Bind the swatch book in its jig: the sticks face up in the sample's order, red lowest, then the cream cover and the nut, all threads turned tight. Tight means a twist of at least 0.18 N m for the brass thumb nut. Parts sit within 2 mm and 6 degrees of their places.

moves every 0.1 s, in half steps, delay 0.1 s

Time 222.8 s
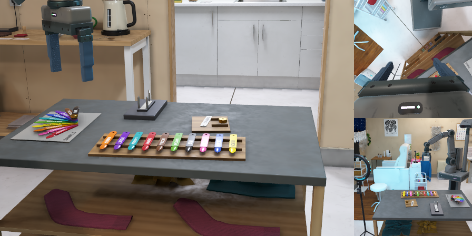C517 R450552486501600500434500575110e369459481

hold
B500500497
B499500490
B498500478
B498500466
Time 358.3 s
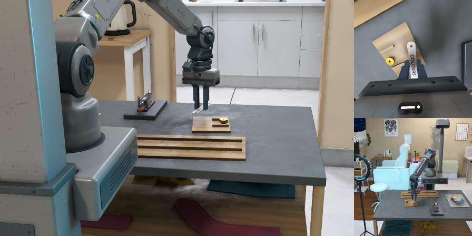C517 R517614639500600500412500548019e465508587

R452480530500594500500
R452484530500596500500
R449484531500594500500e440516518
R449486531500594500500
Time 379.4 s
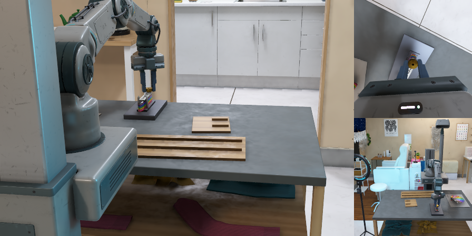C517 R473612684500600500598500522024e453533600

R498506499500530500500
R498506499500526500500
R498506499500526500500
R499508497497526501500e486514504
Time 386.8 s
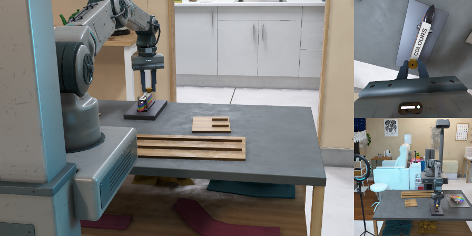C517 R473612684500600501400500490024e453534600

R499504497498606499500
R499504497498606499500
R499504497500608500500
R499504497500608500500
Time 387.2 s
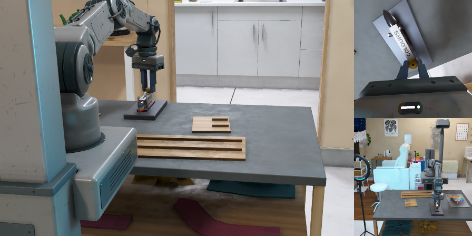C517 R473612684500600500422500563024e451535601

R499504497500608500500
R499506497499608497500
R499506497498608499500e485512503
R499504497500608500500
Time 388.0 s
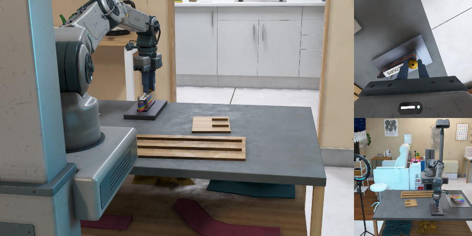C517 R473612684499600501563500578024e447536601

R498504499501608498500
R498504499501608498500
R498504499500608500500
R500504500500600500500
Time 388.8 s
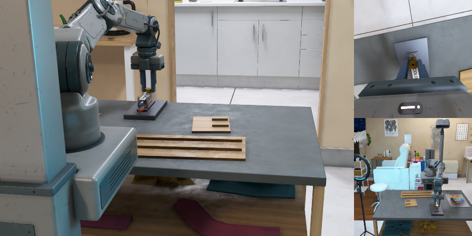C517 R473612684500600501596500472024e444537602

R498504499498500499514
hold
hold
hold
R503498499500476500500
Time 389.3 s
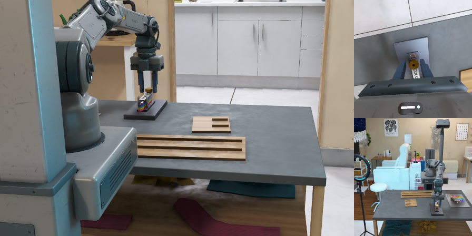C517 R472613684500600500596500472038e444538602

R503498499499434502500
R500498500499404502500
R500498500499394502500
R500498500500392500500
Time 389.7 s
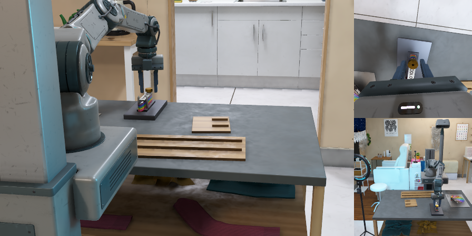C517 R473612684500600500599500512038e445537602

R502498501500392500500e501496498
R500498500499392502500
R498500499499394502500
R500500500499394502500
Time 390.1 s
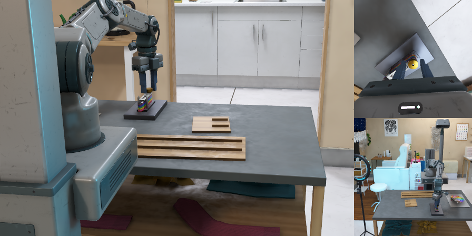C517 R473612684500600500562500579038e446537602

R500500500499392502500
R500500500499392502500
R503498499500392500500
R501498498500392500500
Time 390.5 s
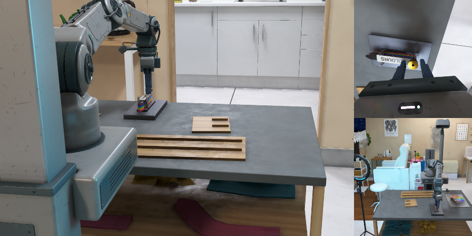C517 R473612684500600500488500599038e449536601

R500500500500394500500
R500500500499394502500
R500500500499392502500
R500500500499392502500
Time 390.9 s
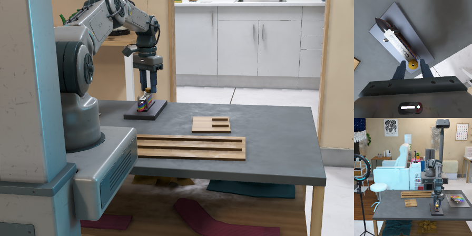C517 R473612684500600500421500562038e451534601

R500500500500392500500
R501500498500394500500e500496500
R500498500500394500500
R500500500500392500500
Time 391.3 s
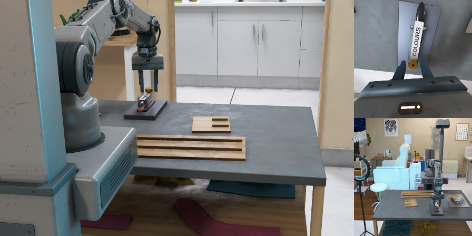C517 R473612684500600500401500488038e452534600

R500500500499392502500
R500498500497392501500
R500498500500394500500
R500500500500394500500
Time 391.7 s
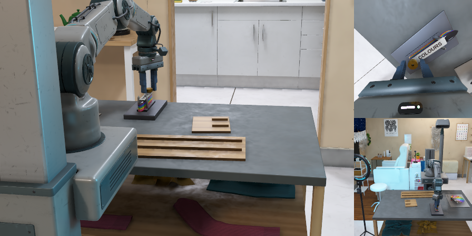C517 R473612684500600500439500421038e454534600

R501500498500392500500
R500500500499392502500
R500500500499394502500
R500500500500394500500
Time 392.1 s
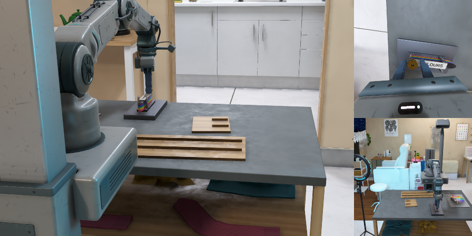C517 R473612684500600500512500401038e457533600

R500500500500392500500
R500498500499392502500
R500500500499392502500
R502500501500416500500
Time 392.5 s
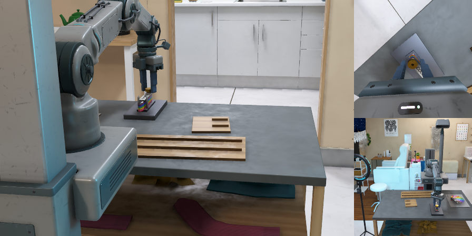C517 R473612684500600500579500438038e459533599

R500500500500458500500
R500500500
hold
R500500500500502500477
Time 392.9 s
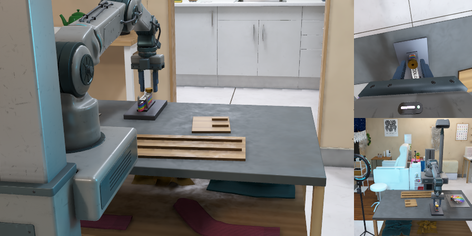C517 R473612684500600500596500473038e460534599

hold
R500500500500500500500
hold
hold
hold
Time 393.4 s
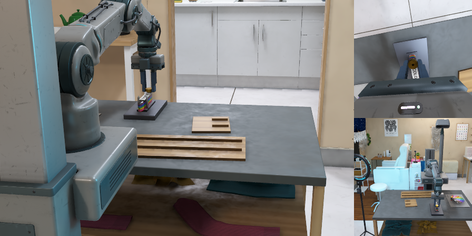C517 R473612684500600500596500472024e460534599

R500502500500544500500
R500502500500588500500
R500504500501606498500
R500504500501608498500
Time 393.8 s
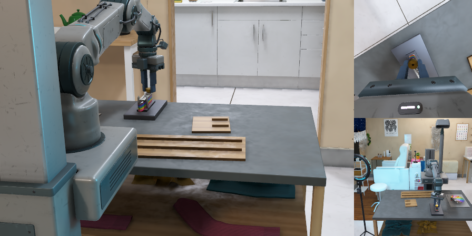C517 R473612684500600500577500436024e460534599

R501504498501608498500
R501504498501608498500
R501504498501608498500
R501504498501610498500
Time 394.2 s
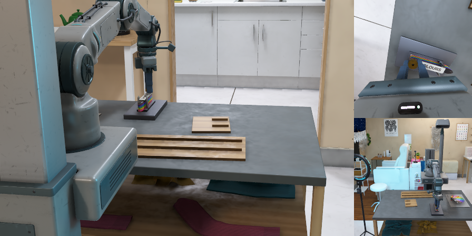C517 R473612684500600500509500400024e457534600

R501504498501610498500e483502506
R501504498501608498500
R501504498501608498500
R501504498500608500500
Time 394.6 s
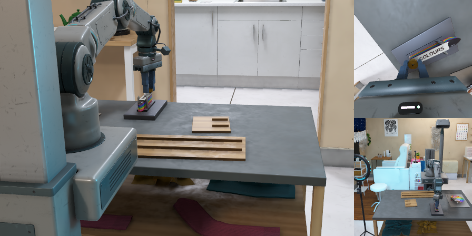C517 R473612684500600500436500423024e455534600

R501504498500608500500
R499504497501610498500
R499504497501610498500
R499506497500608500500
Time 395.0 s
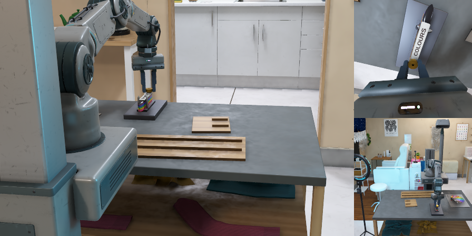C517 R473612684500600500400500493024e453534600

R501506498500608500500
R501506498500608500500
R499506497498608499500
R499506497499608497500
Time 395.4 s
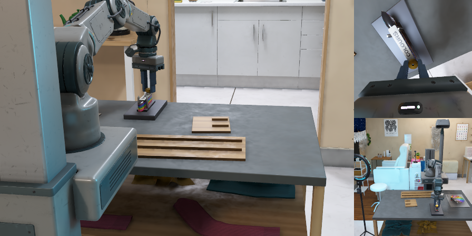C517 R473612684499600500424499565024e451535601

R499506497501610498500
R499506497500610500500
R499506497500608500500
R499506497500608500500
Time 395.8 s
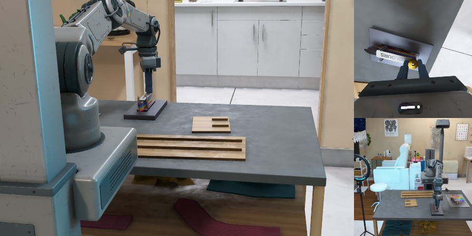C517 R473612684500600500494500600024e449535601

R499506497500608500500
R499506497500608500500
R499506497500610500500
R499506497498610499500e488516505
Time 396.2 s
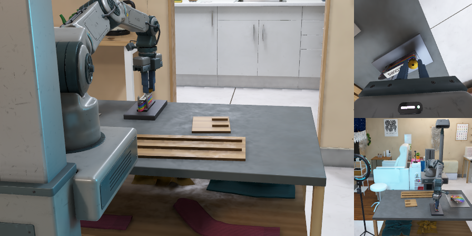C517 R473612684500600501566500575024e447536601

R498506499498608499500
R498506499500600500500
R498506499500564500500
R498504499500526500500
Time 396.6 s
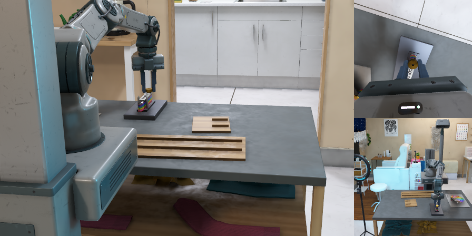C517 R473612684500600500599500511024e445538602

hold
hold
R498504499500520500500
R498504499500538500500
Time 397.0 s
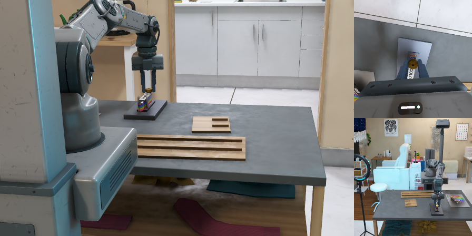C517 R473612684500600500600500504024e445538602

R498504499500530500500
hold
hold
R499504497500518500500
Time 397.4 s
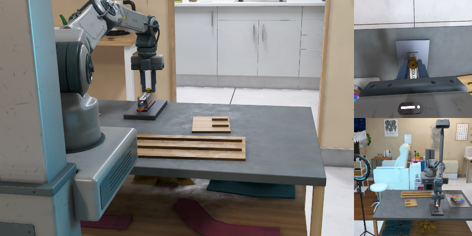C517 R473612684500600500599500487024e444538602

R498504499500532500500
R498504499500526500500
hold
hold
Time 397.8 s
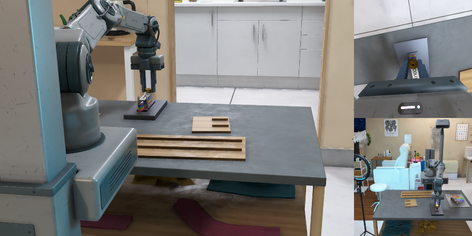C517 R473612684500600500596500472024e444538602

R500504500499500502514
hold
R501502498
hold
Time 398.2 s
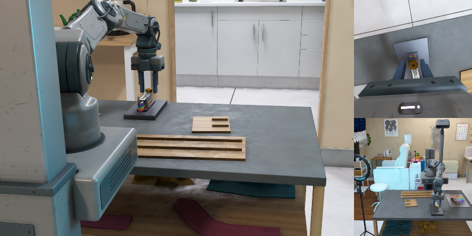C517 R473613684500600500596500471038e445539602

R498500499500498500500
R500500500500484500500
R500498500500468500500
R501496498500444500500e496500502
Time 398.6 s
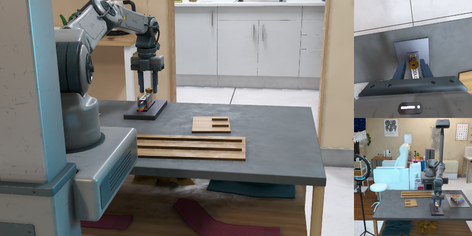C517 R472613684500600500598500479038e444538602

R500498500500422500500
R500500500500414500500
R503500499500418500500
R503500499500448500500
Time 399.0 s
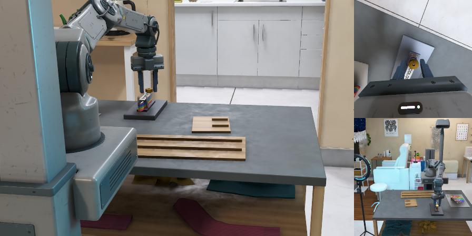C517 R473612684500600500594500533038e444538602

R500500500500480500500
hold
R500500500500500500477
hold
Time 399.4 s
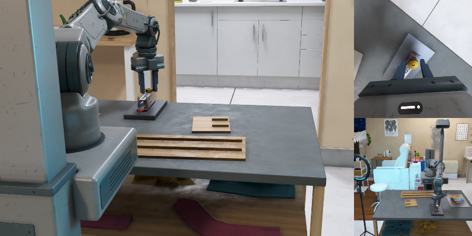C517 R473612684500600500588500548038e445537602

R500500500
hold
R500500500500506500500
R500500500500528500500
R498500499500548500500
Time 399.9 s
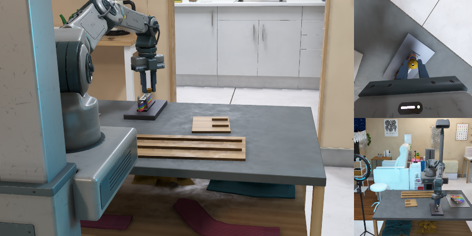C517 R473612684500600500589500547024e445537602

R497500501500538500500
hold
hold
hold
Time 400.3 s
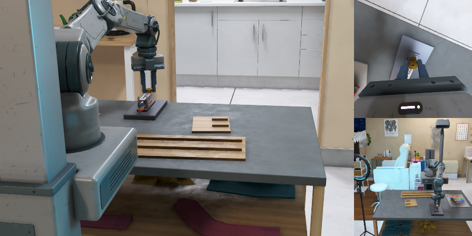C517 R473612684500600500597500526024e445538602

R500500500500520500500
R500500500502534501500
R500500500502528501500
hold
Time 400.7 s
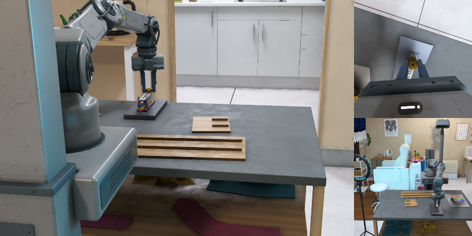C517 R473612684500600500599500514024e444538602

hold
R498500499500502500524
hold
hold
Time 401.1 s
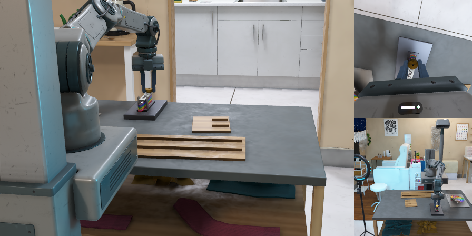C517 R473612684500600500599500510026e444538602

R502498501
R502496501
R500488500
R501472498
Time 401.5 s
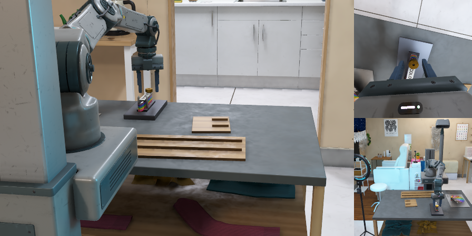C517 R472612684500600500600500509048e444538602

R500446496
R498426492
R497414482
R495412469
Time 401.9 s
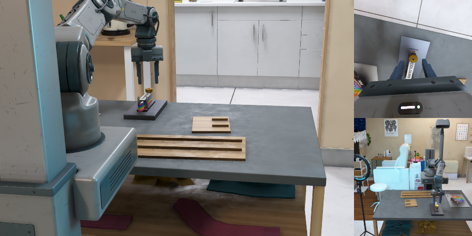C517 R472602683500600501600500509048e443531601

R494416464
R493426465
R493444473
R497464482
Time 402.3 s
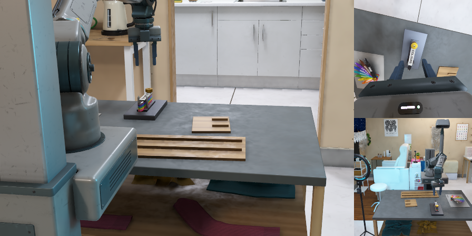C517 R471585676500600501600500509048e438515595

R498484492
R501496498
hold
hold
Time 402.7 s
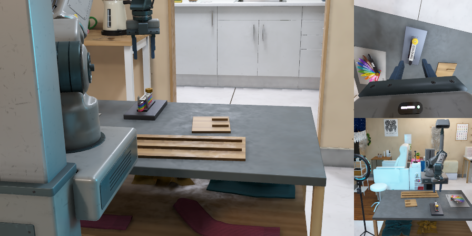C517 R471580674500600500600500509048e436511593

hold
hold
hold
hold
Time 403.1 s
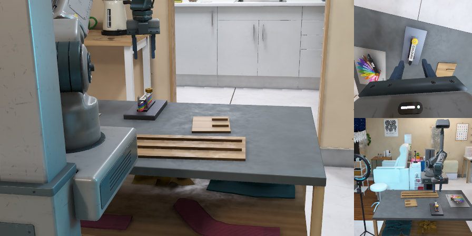C517 R471580674500600500600500509048e436511594

hold
hold
hold
hold
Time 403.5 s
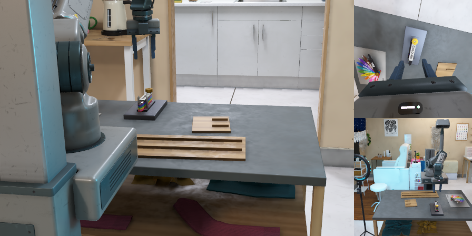C517 R471580674500600500600500509048e436511594

done
